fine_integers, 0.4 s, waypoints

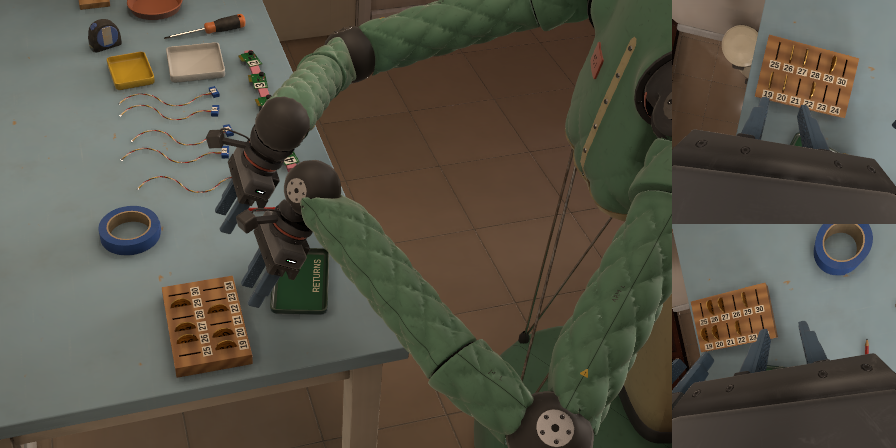R 831 142 135, 49 8 -87, 17 -99 0, 40. L 787 297 112, 48 16 -86, 20 -98 -7, 40. Camera 755 1420 1247, -7 -75 -66, -100 8 1
83053,14188,13528,-29846,-2580,-8033,3981,78671,29691,11164,-29091,-2664,-7674,4007

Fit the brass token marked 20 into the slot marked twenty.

83050,14200,13529,-29847,-2576,-8031,3981,76352,28833,14003,-29109,-2656,-7664,4020
